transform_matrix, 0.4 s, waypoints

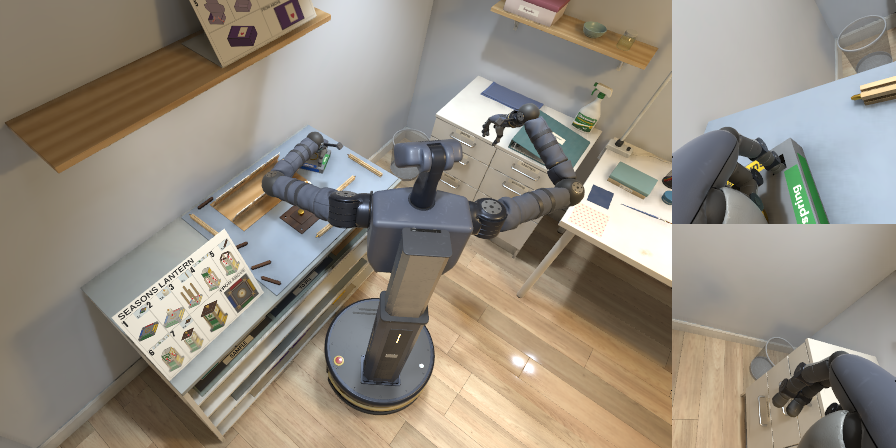R 562 -350 285, 0 0 -100, 92 39 0, 44, tips 16 17 124, 24 76 126, 6 76 125, -10 41 66, -22 39 60. L 640 329 39, 0 0 -100, -99 13 0, 46, tips 11 -5 124, 17 -88 126, 6 -45 63, -10 -43 56, -22 -42 51. Base. Camera -785 254 1415, 61 0 -79, 5 -100 4
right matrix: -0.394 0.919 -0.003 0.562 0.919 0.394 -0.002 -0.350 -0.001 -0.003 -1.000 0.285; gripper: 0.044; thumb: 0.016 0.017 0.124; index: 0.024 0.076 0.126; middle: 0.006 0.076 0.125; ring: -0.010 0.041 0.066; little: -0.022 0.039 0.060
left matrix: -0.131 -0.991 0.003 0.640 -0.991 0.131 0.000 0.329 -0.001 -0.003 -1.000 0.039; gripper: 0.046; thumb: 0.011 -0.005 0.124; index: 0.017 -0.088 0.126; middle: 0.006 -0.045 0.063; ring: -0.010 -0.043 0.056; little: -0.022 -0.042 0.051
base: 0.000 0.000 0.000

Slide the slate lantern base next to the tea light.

right matrix: -0.393 0.919 -0.001 0.561 0.919 0.393 -0.001 -0.351 0.000 -0.001 -1.000 0.285; middle: 0.006 0.077 0.125
left matrix: 0.131 -0.991 0.004 0.622 -0.991 -0.131 0.001 0.291 -0.001 -0.004 -1.000 0.044; gripper: 0.031; thumb: 0.023 -0.045 0.117; index: 0.019 -0.048 0.118; middle: 0.007 -0.045 0.062; ring: -0.011 -0.043 0.056; little: -0.021 -0.042 0.051
